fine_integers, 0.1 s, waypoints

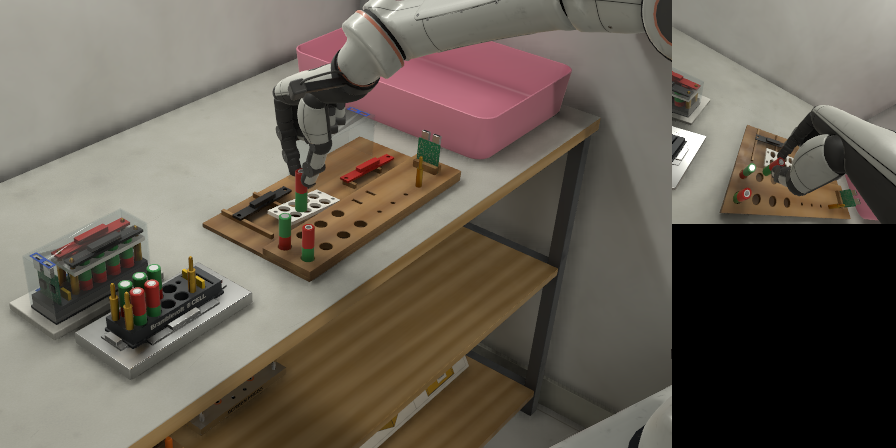R 700 145 916, 4 0 -100, 100 1 4, 3, tips 22 49 176, 23 83 178, 10 64 90, -14 60 80, -31 59 73. Camera -343 787 1604, 70 -47 -54, -54 -84 4
69998,14533,91594,21859,22143,525,315,2174,4867,17618,2287,8262,17831,956,6362,8963,-1418,5969,8003,-3103,5903,7263

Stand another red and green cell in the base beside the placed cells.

69045,17492,95710,22534,21447,492,0,2265,6065,17244,2472,6969,17423,950,6341,8959,-1426,6056,7929,-3039,5886,7303
